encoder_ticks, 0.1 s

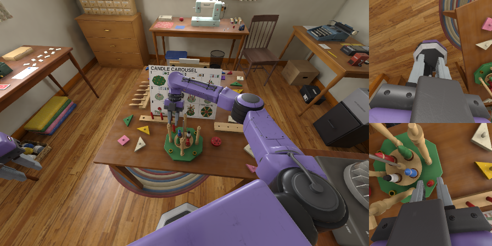R joints 80 28 93 61 -31 -117 -73, 547 -142 867, -40 28 -87, 57 82 0, 27. L joints 131 78 69 120 61 128 -154, 402 329 1050, 0 0 -100, 50 -87 0, 27. Torso joints 717. Base. Camera 119 -29 1425, 56 -24 -79, -39 -92 0
2954,2369,3111,2745,1697,711,1219,27,3536,2940,2828,3412,2737,3507,293,27,717,0,0,2048

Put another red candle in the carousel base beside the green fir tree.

2974,2409,3116,2787,1696,780,1325,27,3535,2941,2828,3412,2736,3506,294,27,717,0,0,2048
